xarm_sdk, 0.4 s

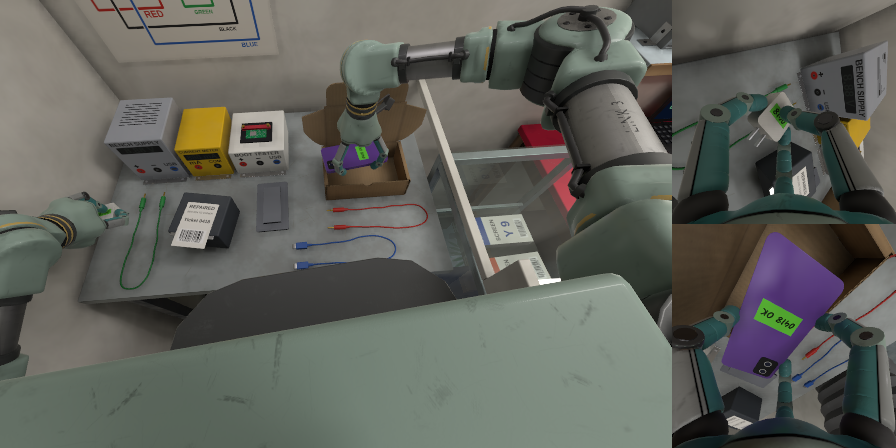R 529 -134 114, 1 0 -100, -100 -7 -1, 84, tips 0 -60 146, 38 24 146, -38 24 146. L 472 438 123, 69 15 -71, 69 15 71, 25, tips 0 3 144, 26 -15 146, -24 -14 146. Base. Head -10 62. Camera 89 -9 648, 45 -8 -89, -17 -99 0
right.set_servo_cartesian([528.7, -134.4, 114.0, -179.3, -0.2, -85.8])
right.set_gripper_position(502)
right.move_thumb(0.0, -60.1, 146.0)
right.move_index(37.9, 23.8, 146.3)
right.move_middle(-38.1, 24.0, 146.4)
left.set_servo_cartesian([472.2, 437.6, 123.1, 134.9, 0.1, 101.9])
left.set_gripper_position(147)
left.move_thumb(0.0, 3.1, 144.3)
left.move_index(26.1, -14.9, 146.3)
left.move_middle(-24.0, -13.7, 146.0)
base.move(0.0, 0.0, 0.0)
head.move(-9.6, 62.4)

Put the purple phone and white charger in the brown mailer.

right.set_servo_cartesian([535.2, -161.6, 111.9, -179.2, -0.2, -94.6])
right.set_gripper_position(412)
right.move_thumb(0.0, -37.5, 144.6)
right.move_index(35.9, 8.8, 144.3)
right.move_middle(-33.9, 8.4, 144.3)
left.set_servo_cartesian([472.0, 437.8, 122.9, 134.9, 0.1, 102.0])
left.set_gripper_position(55)
left.move_thumb(0.0, 1.0, 143.0)
left.move_index(4.2, -8.9, 137.3)
left.move_middle(-2.0, -8.6, 137.0)
base.move(0.1, 0.0, 0.0)
